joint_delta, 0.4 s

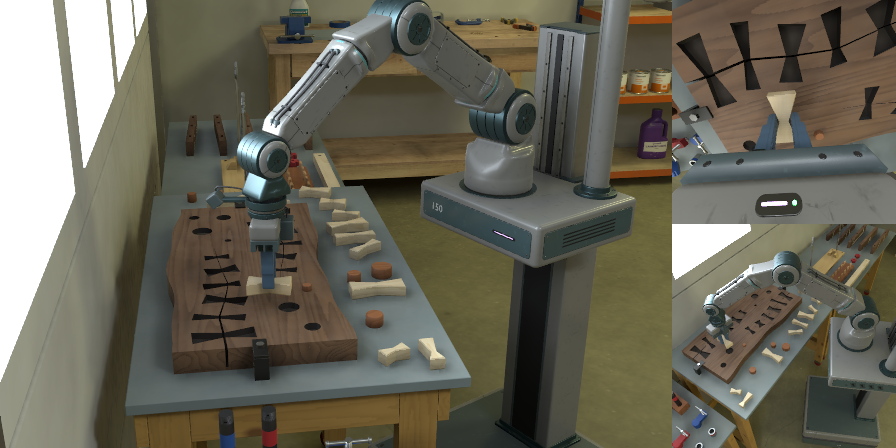R joints -7 50 -2 77 2 53 41, 672 60 93, -1 -1 -100, -59 -81 1, 20. Torso joints 575. Base. Camera 1357 1238 723, -54 -76 -36, -82 58 0

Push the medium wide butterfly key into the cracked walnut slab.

R547575489357508566484480 B500500500
